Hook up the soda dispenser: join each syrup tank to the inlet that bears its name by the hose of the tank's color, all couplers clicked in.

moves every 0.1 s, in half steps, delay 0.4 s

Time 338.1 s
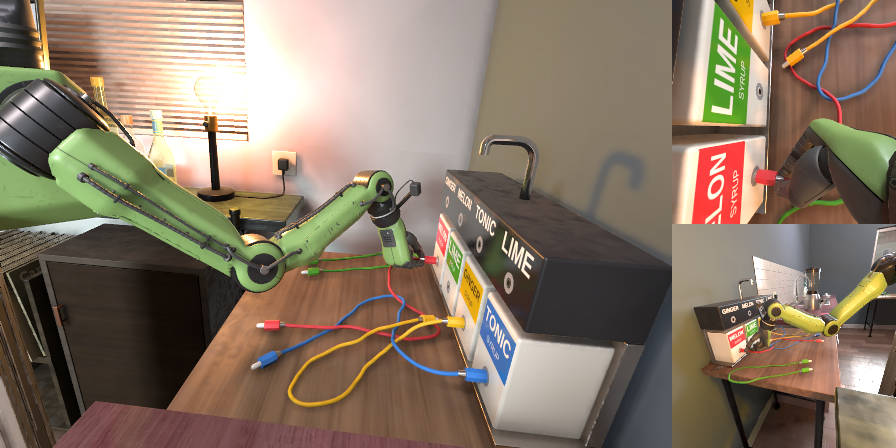C520 R550588433569550553487580442000t514539623i516556626m507544564r490542557e464573388

R522496500
R522498500
R522496500
R521494498
hold
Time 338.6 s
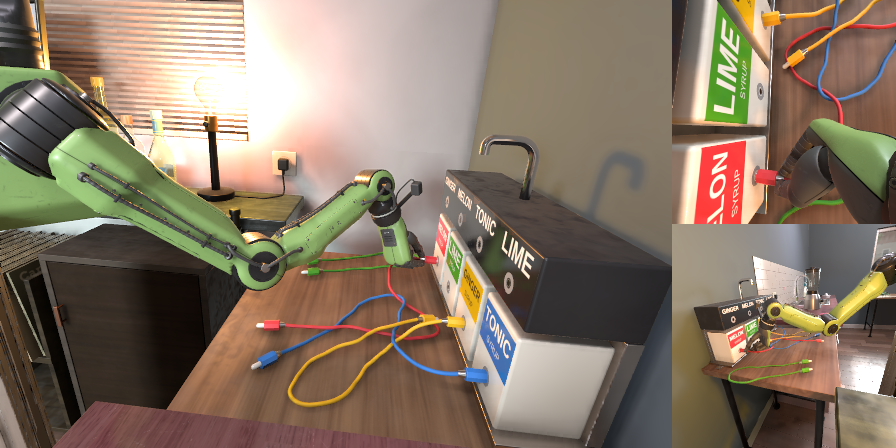C520 R550587433568550553486580442000t514539623i516556627m507545563r490542556e464572389

hold
hold
R512494498
R507496497
R503498497
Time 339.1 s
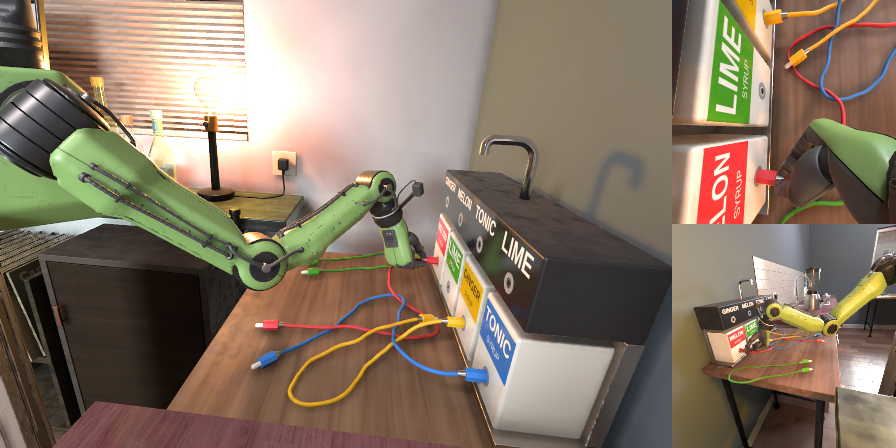C520 R551588433569550553486580442000t514539623i516556627m507545563r490542556e464572389

R497500497
hold
hold
Rt504526489i506469485m500500499r500501499
Rt503522491i505473488
Ri505472487r500501500
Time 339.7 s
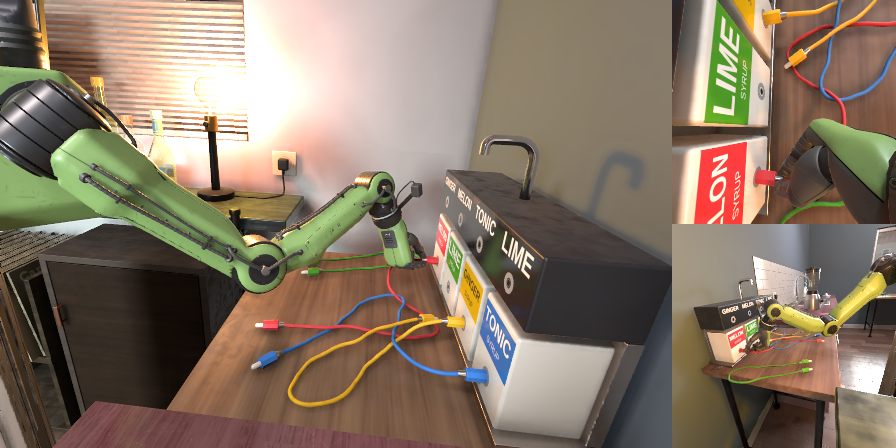C520 R551588433569549553487581442000t514539624i516556626m507545563r490542556e464573388

Rt503515494i504481492m500500502r500499502
Rt501498499i500501498m500499504r500497506
Rt500487500i497514499m500499510r500499507
Rt497486500i492516499m499500508r501498509
Rt498487501i495515499m499500506r501499507
Rt500494500i498505499m500500503
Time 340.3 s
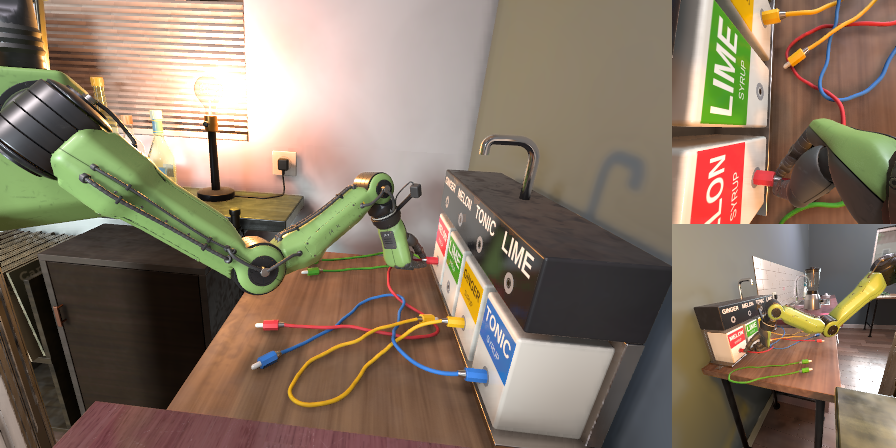C520 R550589433569549553487580442000t517537624i523555627m507545563r490543557e463573388

Rt500499500i499500500
R497498497
R487486483496500500500m500500501r499501500
R479474472492496501500
R477472479483486506500r500500499
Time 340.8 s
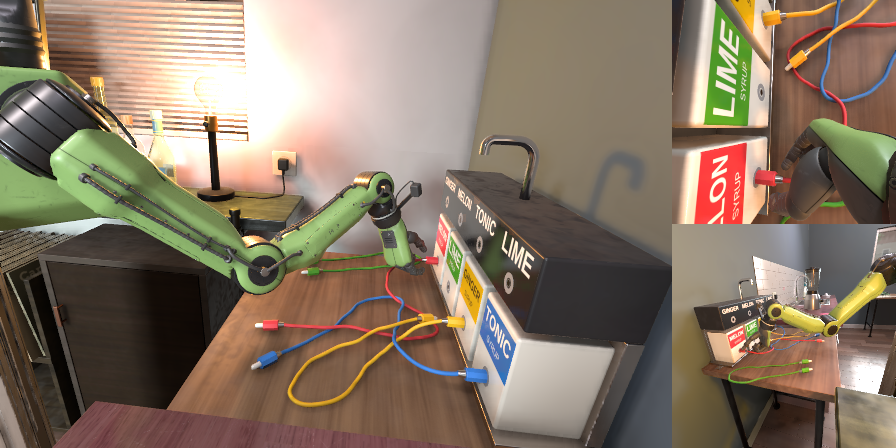C520 R551588433569549553488581442020t515523624i515572625m506544573r491540567e464573388

R482480492477474513500
R489490504475466518500
R491498510476464520500
R491502510479466519500
R490508508482468515500
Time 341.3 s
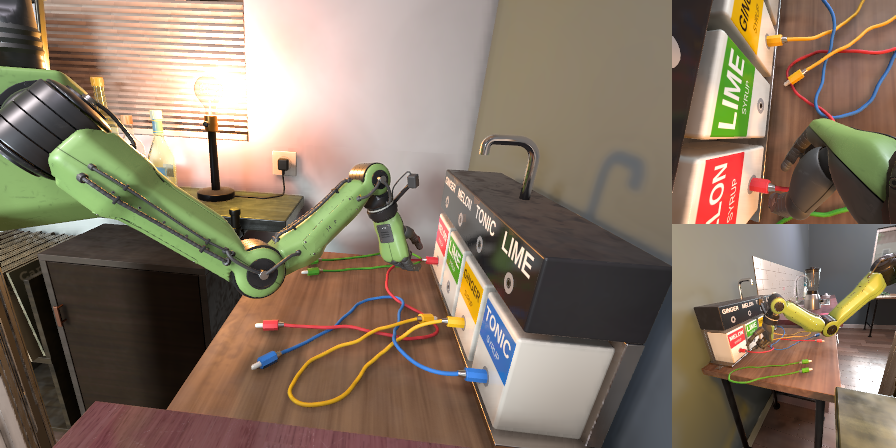C520 R546583429564555553489575435019t515523624i515571625m506544574r490540567e464574386

R490514502485472512500
R491518499490478506500
R495514498494488502500
hold
hold
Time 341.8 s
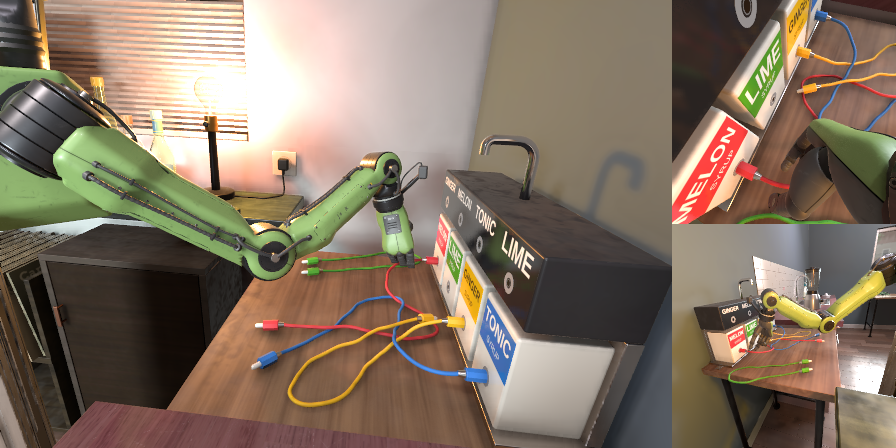C520 R543585431536574556502560420019t515523624i515571625m506544574r490540566e468567390

R500498500
R500494500
R500484500e500484500
R500474500e500472500
R500464500e500462500
R498458501e500460500
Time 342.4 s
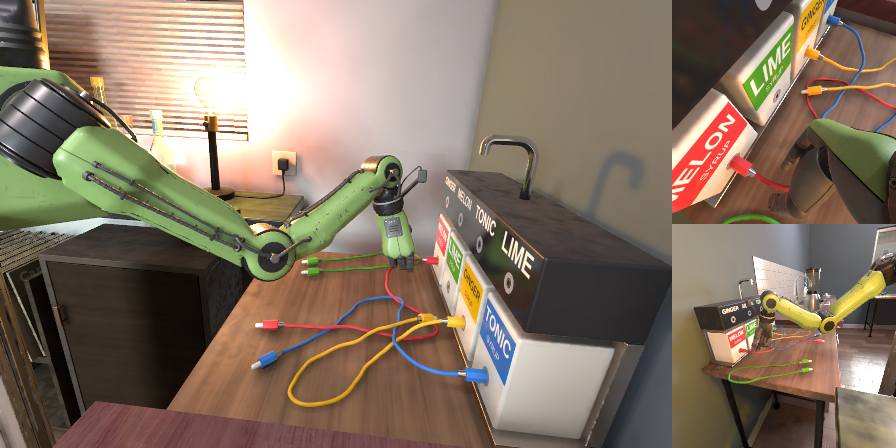C520 R542587431532576556506558419019t515523624i515571625m506544574r490540566e468567390

R500446500e503454501
R500448500e503454501
R500452500e500456500
R498458501e500456500
R498458501e500456500
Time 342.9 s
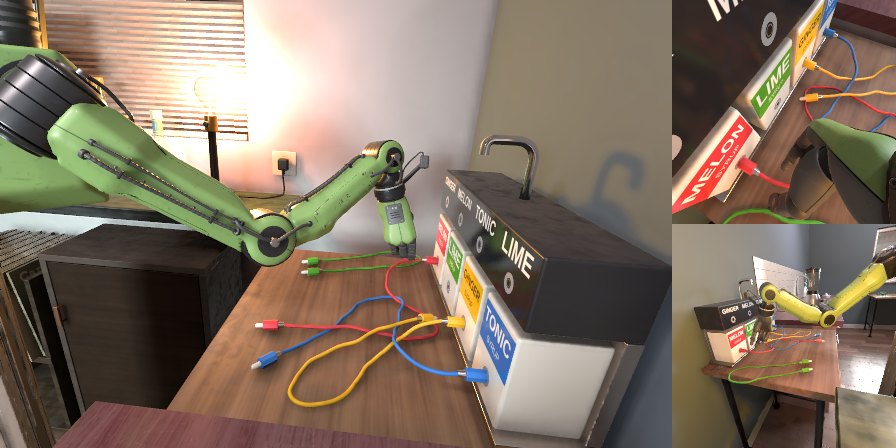C520 R542578431532576556506558419019t515523624i515571625m506544574r490540566e468560390

R500456500e500456500
R500458500e500456500
R500456500e500456500
R500454500e500456500
R501456502e500456500
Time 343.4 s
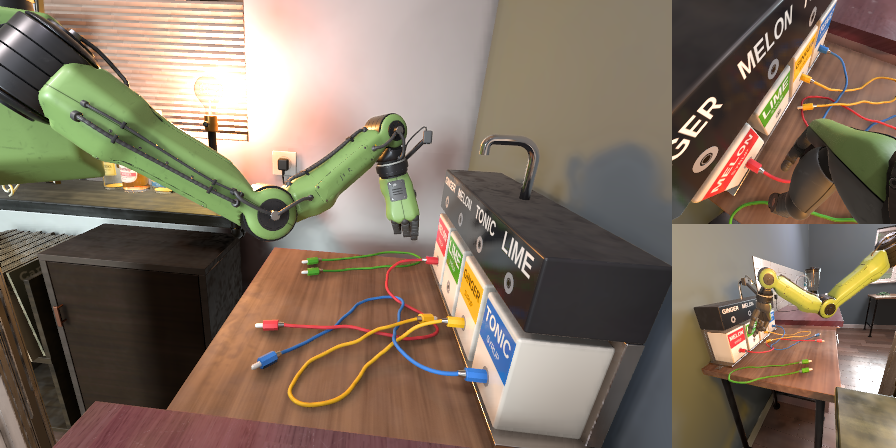C520 R542565431532576556506558419019t515523624i515571625m506544574r490540566e468547390

R500456500e500456500
R500456500e500456500
R500456500e500456500
R500456500e500456500
R498458501e500456500
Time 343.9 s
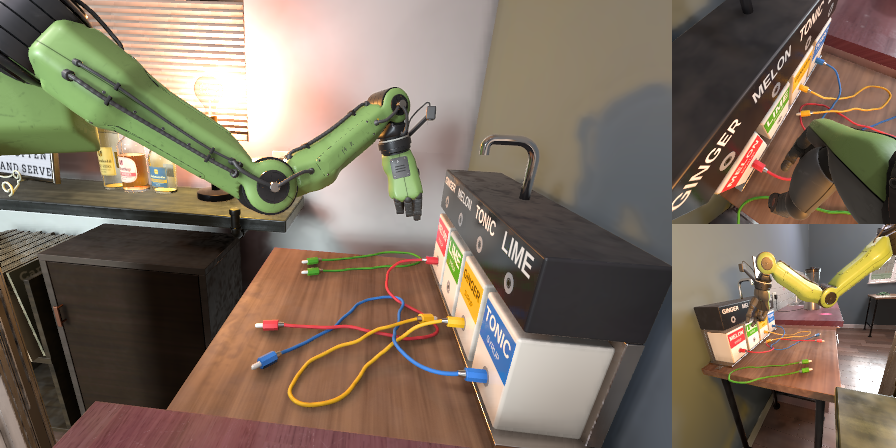C520 R542555431532576556506558419019t515523624i515571625m506544574r490540566e468537390

R498456501e500456500
R500456500e500456500
R500456500e500456500
R500456500e500456500
R500460500e498458501
